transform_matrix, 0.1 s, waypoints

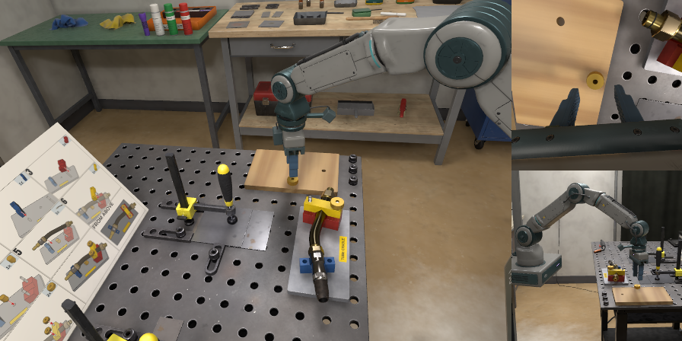R 667 -155 80, 1 0 -100, -50 87 0, 47. Base. Camera 391 491 626, 40 -67 -62, -89 -46 -8
matrix: -0.866 -0.501 0.007 0.667 -0.501 0.866 0.002 -0.155 -0.007 -0.002 -1.000 0.080; gripper: 0.047
base: 0.000 0.000 0.000

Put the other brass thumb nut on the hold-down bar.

matrix: -0.870 -0.493 0.006 0.666 -0.493 0.870 0.004 -0.155 -0.007 0.001 -1.000 0.063
